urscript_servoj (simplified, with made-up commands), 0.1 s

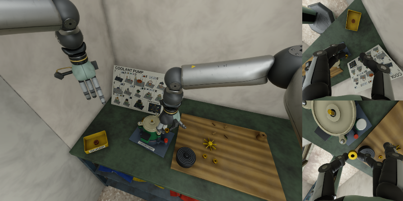R joints 100 22 -112 102 -70 6 -124, 498 -87 1046, -1 1 -100, 40 -92 -1, 19, tips 0 -19 145, 23 82 144, 0 18 146, -23 88 140. L joints 126 31 -126 88 -76 31 -10, 588 250 1224, 0 0 -100, 87 49 0, 35, tips 0 27 145, 23 -26 146, 0 -26 146, -23 -103 129. Torso joints 888. Base. Head -1 45. Camera 138 -1 1617, 70 -1 -71, -2 -100 0
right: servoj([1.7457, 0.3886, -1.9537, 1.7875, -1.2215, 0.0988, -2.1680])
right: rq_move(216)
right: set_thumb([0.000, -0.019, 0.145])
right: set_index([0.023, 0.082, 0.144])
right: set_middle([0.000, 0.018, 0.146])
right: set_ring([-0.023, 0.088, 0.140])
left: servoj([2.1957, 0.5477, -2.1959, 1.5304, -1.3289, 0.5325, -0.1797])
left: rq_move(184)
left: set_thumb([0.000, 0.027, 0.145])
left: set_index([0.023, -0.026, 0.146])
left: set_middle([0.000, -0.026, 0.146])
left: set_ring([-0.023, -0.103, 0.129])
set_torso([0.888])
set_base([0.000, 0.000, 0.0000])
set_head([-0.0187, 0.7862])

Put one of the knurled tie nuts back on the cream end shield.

right: servoj([1.7865, 0.3024, -1.9719, 1.7199, -1.1928, 0.1568, -2.2504])
right: rq_move(246)
right: set_thumb([0.000, -0.009, 0.142])
right: set_index([0.023, 0.079, 0.145])
right: set_middle([0.000, 0.004, 0.141])
right: set_ring([-0.023, 0.089, 0.140])
left: servoj([2.1955, 0.5473, -2.1951, 1.5313, -1.3287, 0.5324, -0.1781])
set_base([0.000, 0.000, 0.0004])
